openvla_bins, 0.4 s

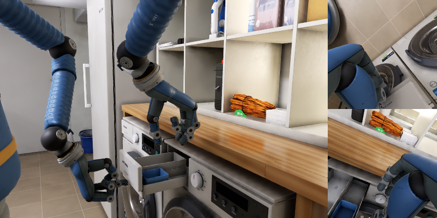R 21 96 842, -6 94 33, 92 -8 38, 55, tips 26 34 198, 41 115 199, 11 116 199, -19 65 106. L -161 287 986, 90 19 38, 24 -97 -9, 0, tips 37 -70 129, 32 -77 199, 10 -70 120, -18 -64 107. Camera 1162, 0 -99 -15

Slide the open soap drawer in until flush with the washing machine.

128 128 128 128 128 128 91 128 128 128 128 128 128 128 128 128 128 128 128 132 125 130 128 128 128 0 128 128 128 128 128 128 128 128 128 128 128 128
